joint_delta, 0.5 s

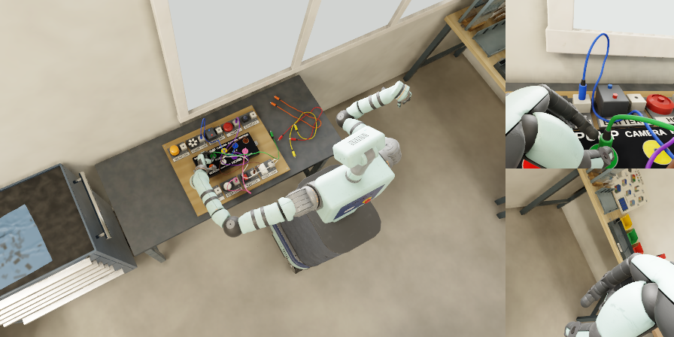R joints 68 4 65 132 -36 -122 8, 270 -519 1060, -25 -4 -97, 17 -99 0, 11, tips 13 23 104, 13 55 105, 5 37 62. L joints 11 74 -15 81 142 -43 6, 506 441 894, 16 -75 -64, -98 -21 0, 6, tips 16 -28 103, 13 -55 105, 6 -38 52. Torso joints 243. Base. Camera -150 704 2694, 26 -22 -94, -47 -88 7

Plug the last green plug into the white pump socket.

R501502500499500499500500t500500500i499501500m500500500 L501605544605489419591504t498504501i500500501m500502506 B500500500
